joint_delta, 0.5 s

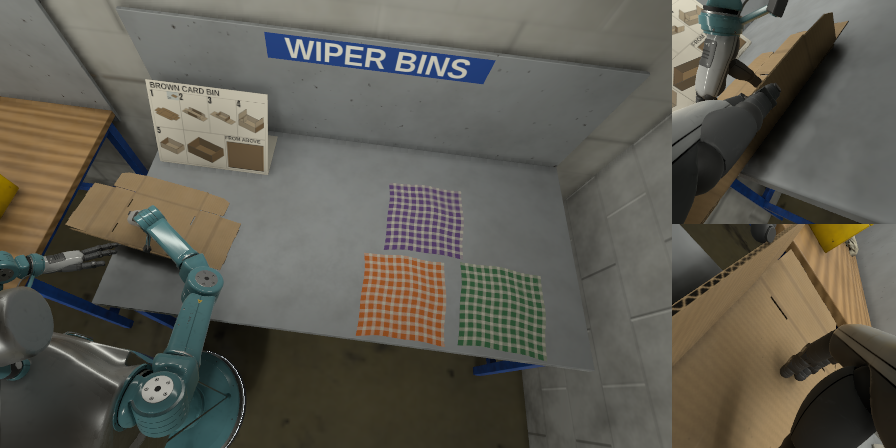R joints 69 -6 -71 58 57 -50 -28, 552 147 837, 26 -1 -97, 16 99 3, 95, tips 16 -8 123, 21 97 127, 4 106 125. L joints -10 41 11 139 60 -74 -4, 343 242 868, -4 -17 -98, -82 56 -7, 32, tips 55 -104 75, 27 -143 96, 5 -158 96. Torso joints 279. Base. Camera 140 -542 1978, 44 5 -90, 21 -98 5

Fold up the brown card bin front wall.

R497496498488504501493496t503501500i501494501m500500500 L542512484500506440543483t500500500i500500500m491514512 B500500500
